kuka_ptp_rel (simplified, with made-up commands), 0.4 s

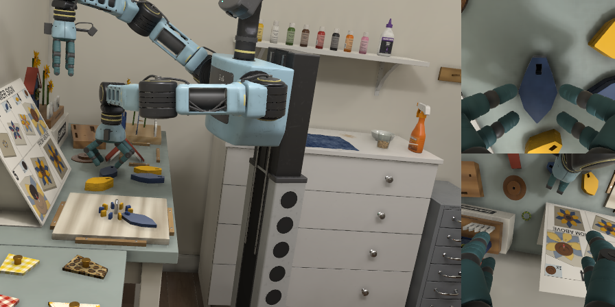R joints 127 23 -115 64 -56 98 126, 545 -163 1152, 0 0 -100, 0 100 0, 112, tips 19 -66 131, 19 66 131, -19 66 131, -19 -66 131. L joints 86 0 -98 83 -92 82 -120, 408 -87 879, -1 0 -100, -92 40 1, 42, tips 19 29 114, 19 -29 113, -19 -30 114, -19 29 114. Torso joints 677. Base. Camera 632 1396 1355, -37 -89 -26, -93 35 12

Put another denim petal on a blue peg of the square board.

L: PTP_REL {A1 -0.57, A2 -0.01, A3 -0.78, A4 0.29, A5 -1.09, A6 -1.06, A7 -0.26}
L: GRIP(42.3)
